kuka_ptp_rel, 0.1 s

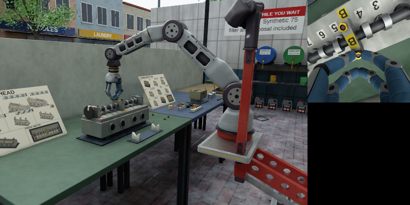R joints -9 42 71 -2 64 -56, 972 94 197, 6 -3 -100, 41 91 0, 6, tips 19 -11 146, 18 11 146, -18 5 145, -18 -4 145. Torso joints 391. Base. Camera 57 1088 441, 53 -83 -20, -84 -54 2

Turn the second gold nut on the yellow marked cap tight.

PTP_REL {A1 0.01, A2 -0.06, A3 0.12, A4 -0.56, A5 0.52, A6 12.32}
GRIP(0.0)
